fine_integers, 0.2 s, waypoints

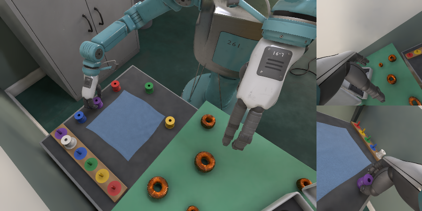R 456 -515 635, 0 0 -100, 100 1 0, 30, tips 15 21 124, 21 66 126, 4 67 125. L 566 -25 1040, 0 0 -100, -100 0 0, 96, tips 15 12 123, 21 -106 124, 4 -106 125. Base. Camera 775 -92 1358, -47 -20 -86, -35 93 -2
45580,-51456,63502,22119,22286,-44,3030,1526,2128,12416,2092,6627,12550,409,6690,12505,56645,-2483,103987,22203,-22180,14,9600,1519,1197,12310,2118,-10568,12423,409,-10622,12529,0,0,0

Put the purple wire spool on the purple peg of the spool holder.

45562,-51446,63377,22132,22300,-56,1513,1627,3926,12017,2101,5473,12201,409,6191,12353,56667,-2500,103973,22203,-22179,9,9600,1519,1197,12310,2118,-10568,12423,409,-10622,12529,7,2,2
